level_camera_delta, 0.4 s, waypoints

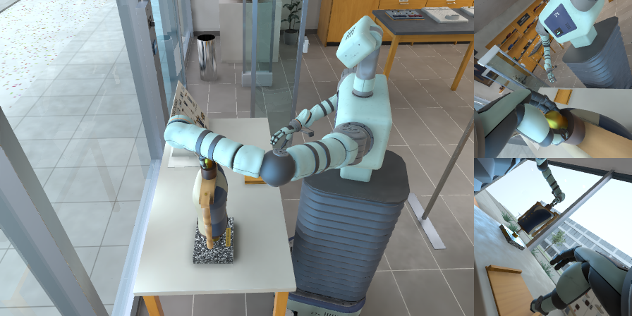R 187 1021 1322, -53 77 -37, -63 -64 -44, 64, tips 13 1 105, 20 78 105, 5 78 105. L -100 724 849, 0 100 0, -51 0 -86, 27, tips 13 -19 104, 20 -59 105, 5 -59 105. Base. Camera 1142, -1 64 77, 100 1 0

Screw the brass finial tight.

R500500500500500500501t500500500i500500500m500501500 L500500500500500500480t500497500i500507500m500506500 B500500500
